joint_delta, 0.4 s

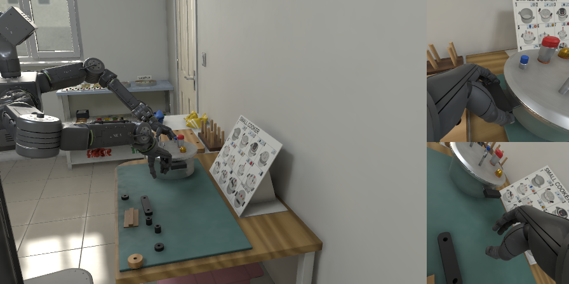R joints 105 84 -117 116 84 -41 3, 469 -324 132, 1 0 -100, 86 51 1, 31, tips 12 18 105, 20 61 106, 5 61 105, -8 34 56, -17 33 50. L joints 103 26 -142 83 63 7 100, 614 59 92, -10 -64 -77, -99 16 0, 61, tips 12 -3 104, 18 -76 105, 3 -76 105, -11 -76 102, -23 -77 91. Torso joints 707. Base. Camera 184 -1386 624, 40 86 -33, 91 -42 0

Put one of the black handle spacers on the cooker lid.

R487644469469605509256501t500500500i500500500m500500500r500500500l500500499 L501498498499500501502485t499494500i500503500m501501500r501500500l500500500 T499 B500500500
